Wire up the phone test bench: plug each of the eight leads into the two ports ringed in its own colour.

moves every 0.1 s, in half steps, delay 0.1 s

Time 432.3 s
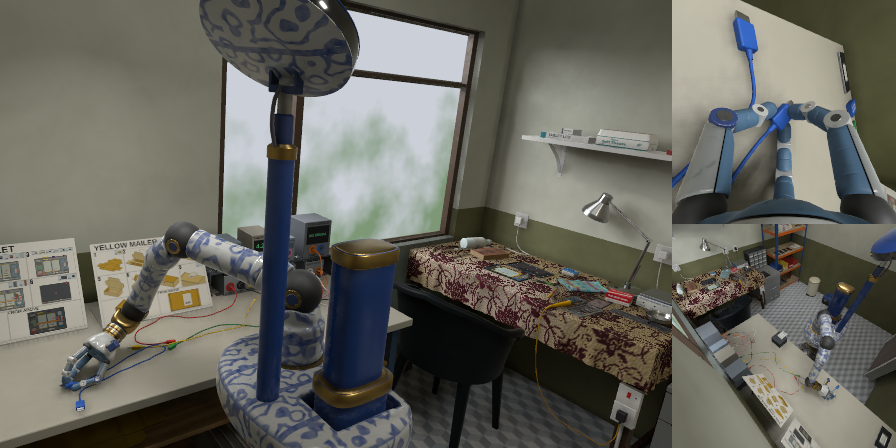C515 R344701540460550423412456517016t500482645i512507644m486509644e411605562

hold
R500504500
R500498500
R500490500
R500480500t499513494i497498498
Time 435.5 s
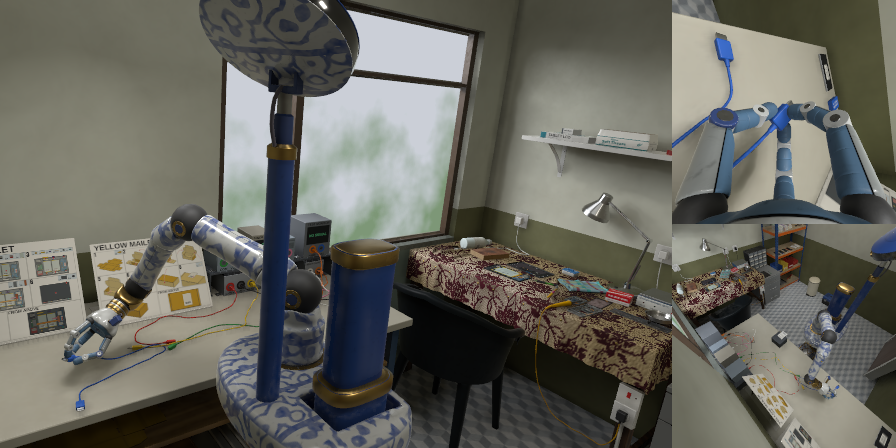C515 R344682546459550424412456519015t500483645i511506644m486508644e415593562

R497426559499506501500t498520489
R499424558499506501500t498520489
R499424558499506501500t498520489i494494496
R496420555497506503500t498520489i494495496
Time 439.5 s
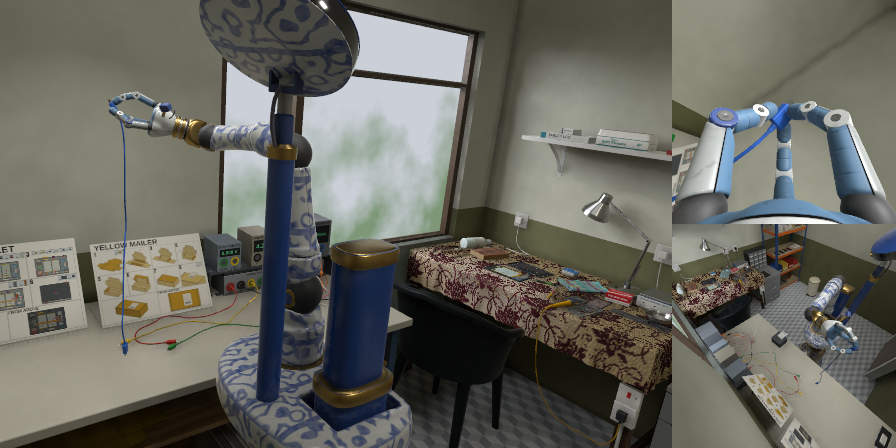C515 R361525582408474470485451586015t500483645i511507644m486508644e478541546

Rt498520489
Rt498520489
Rt498520489
Rt498520489
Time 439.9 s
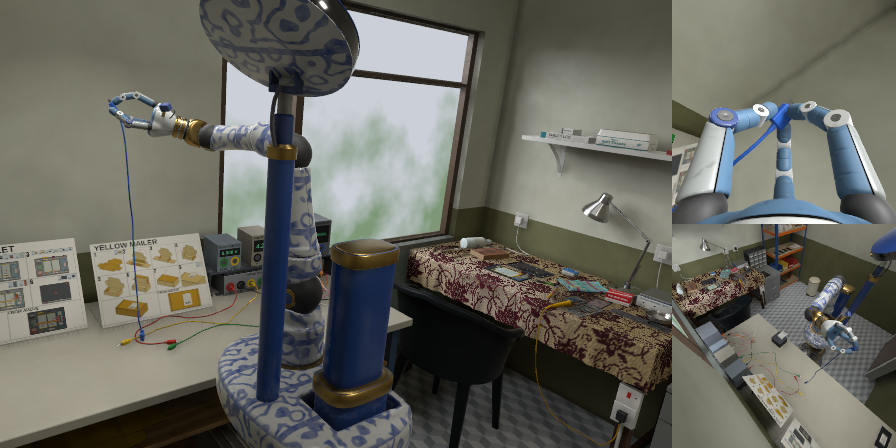C515 R361525582408474470485451586015t500483645i511507644m486508644e478541546

Rt498520489
Rt498520489
Rt498520489
Rt498520489
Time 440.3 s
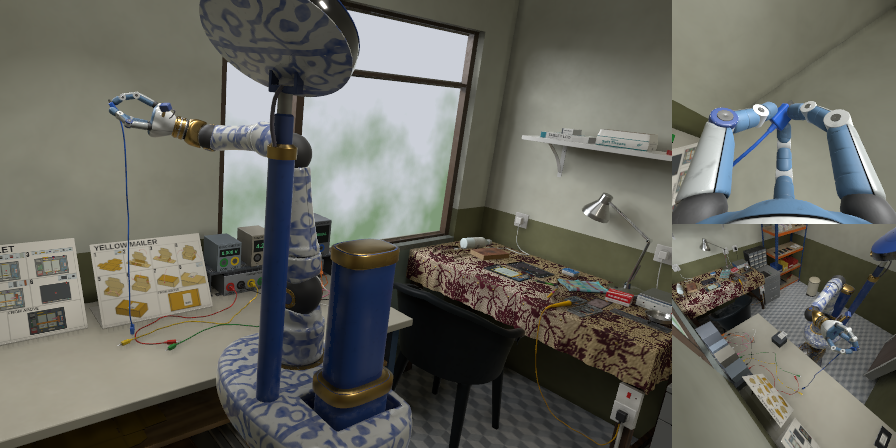C515 R361525582408474470485451586015t500483645i511507644m486508644e478541546

Rt498520489
Rt498520489
Rt498520489
Rt498520489
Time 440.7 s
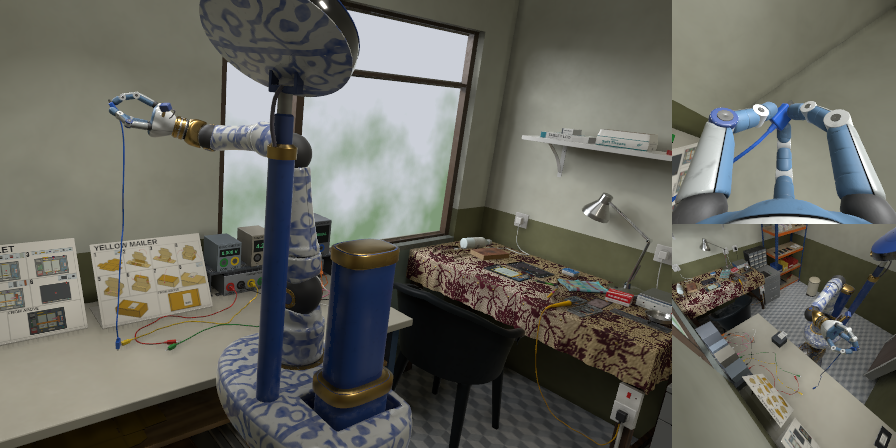C515 R361525582408474470485451586015t500483645i511507644m486508644e478541546

Rt498520489i496495498
Rt498520489
Rt498520489
Rt498520489
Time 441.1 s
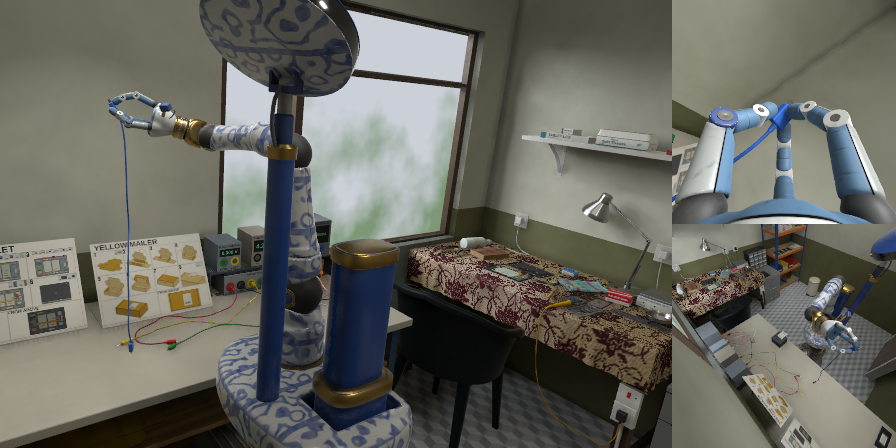C515 R361525582408474470485451586015t500483645i511506644m486508644e478541546

Rt498520489
Rt498520489
Rt498520489
Rt498520489
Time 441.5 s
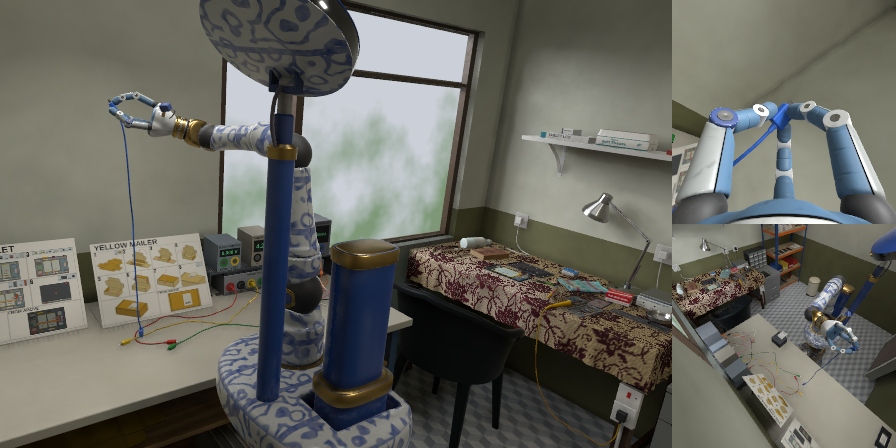C515 R361525582408474470485451586015t500483645i511506644m486508644e478541546

Rt498520489
Rt498520489
Rt498520489
Rt498520489
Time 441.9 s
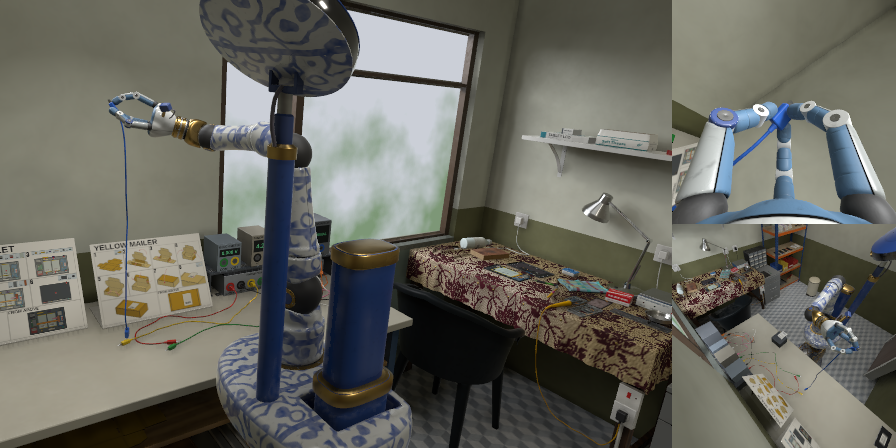C515 R361525582408474470485451586015t500483645i511506644m486508644e478541546

Rt498520489
Rt498520489
Rt498520489
Rt498520489
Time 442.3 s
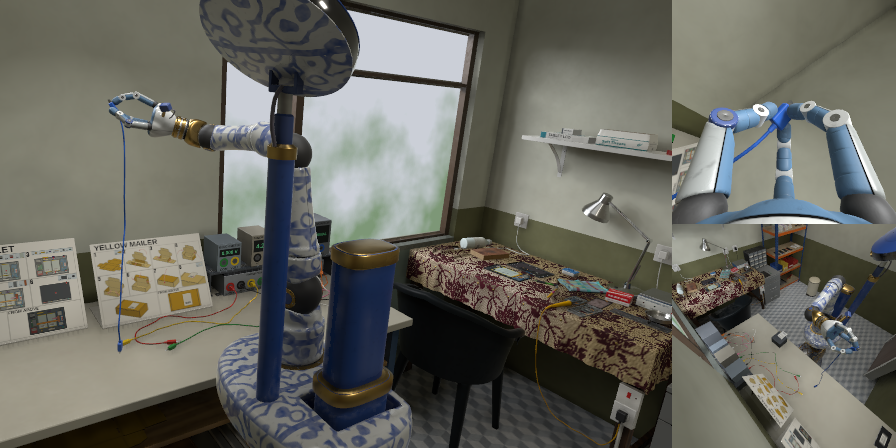C515 R361525582408474470485451586015t500483645i511506644m486508644e478541546

Rt498520489
Rt498520489i496496497
Rt498520489
Rt498520489
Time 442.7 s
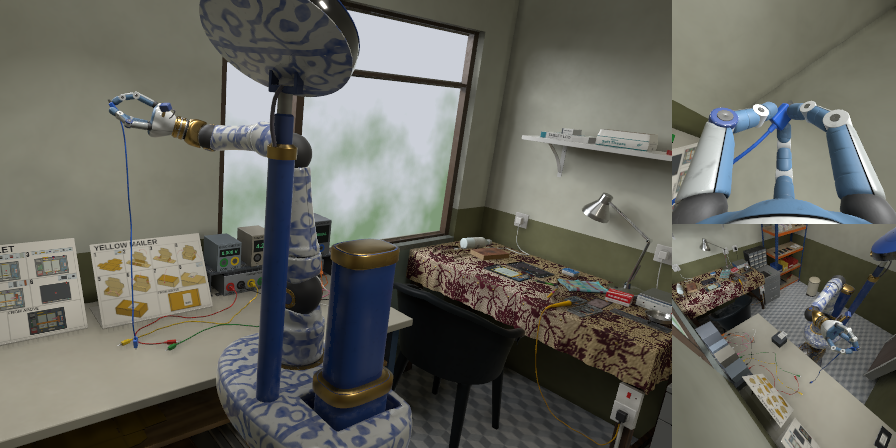C515 R361525582408474470485451586015t500483645i511506644m486508644e478541546

Rt498520489
Rt498520489
Rt498520489
Rt498520489
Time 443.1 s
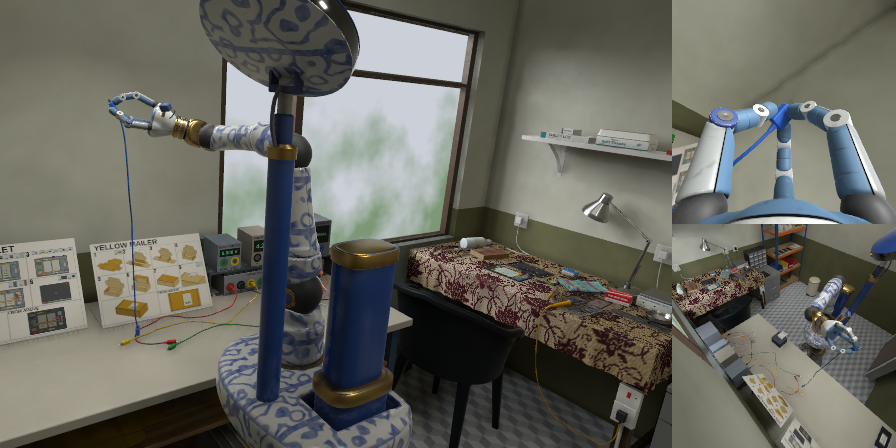C515 R361525582408474470485451586015t500483645i511506644m486508644e478541546

Rt498520489i496496498
Rt498520489
Rt498520489
Rt498520489
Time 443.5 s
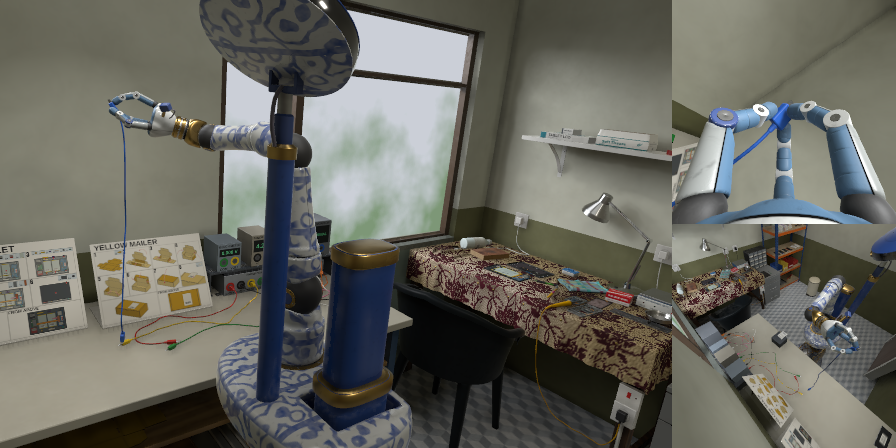C515 R361525582408474470485451586015t500483645i511506644m486508644e478541546

Rt498520489
Rt498520489
Rt498520489
Rt498520489
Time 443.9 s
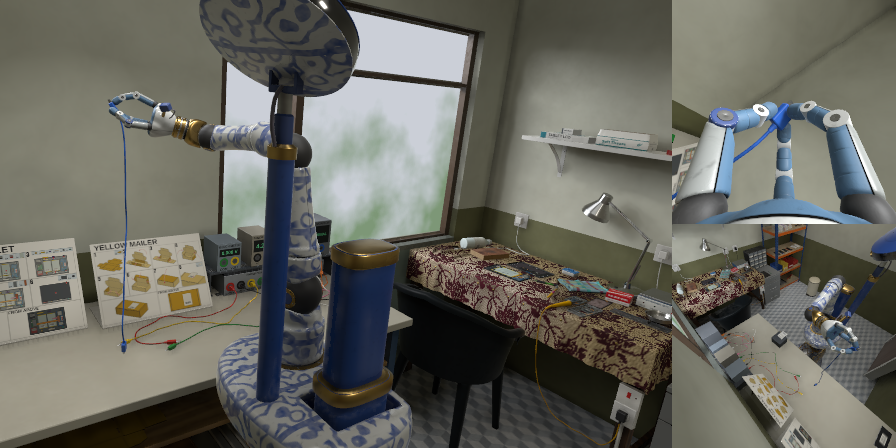C515 R361525582408474470485451586015t500483645i511506644m486508644e478541546

Rt498520489
Rt498520489
Rt498520489
Rt498520489 B500497500
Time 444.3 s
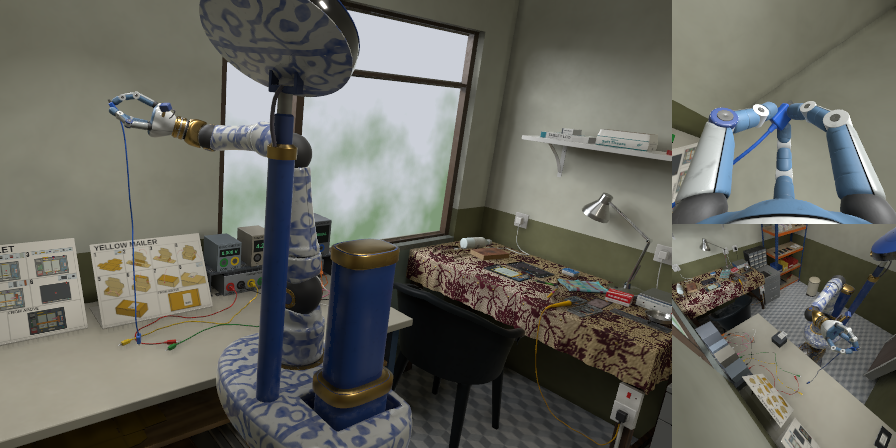C515 R361525582408474470485451586015t500483645i511506644m486508644e478541546

Rt498520489 B500488500
Rt498520489 B500475500
Rt498520489 B500463500
Rt498520489 B500456499
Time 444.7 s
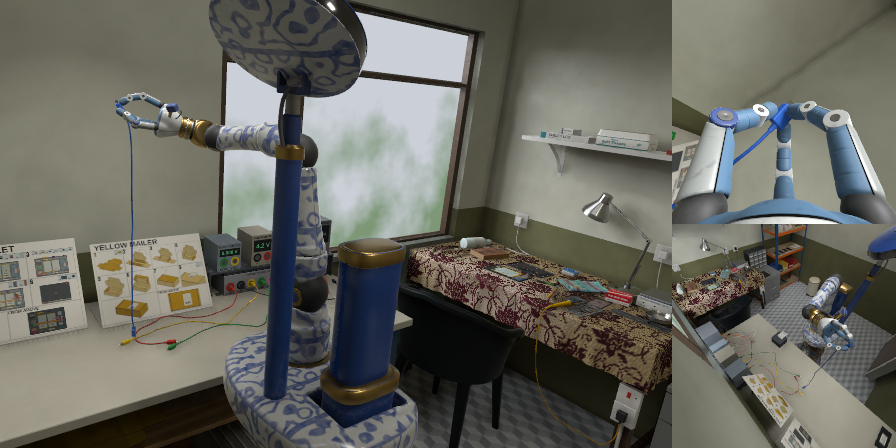C515 R366525586408474470485451586015t500483645i511506644m486508644e483541550

Rt498520489 B500453499
Rt498520489 B500456499
Rt498520489 B500465500
Rt498520489 B500478500
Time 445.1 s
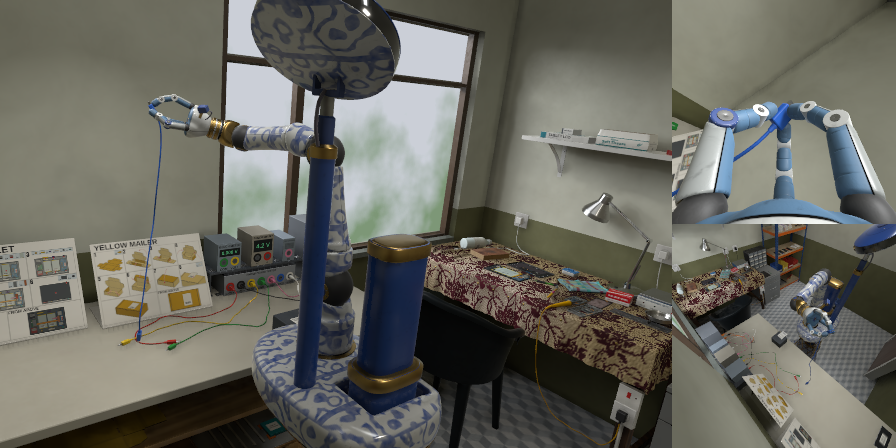C515 R383525599408474470486451586015t500483645i511506644m486508644e498541561

Rt498520489
Rt498520489
Rt498520489
Rt498520489
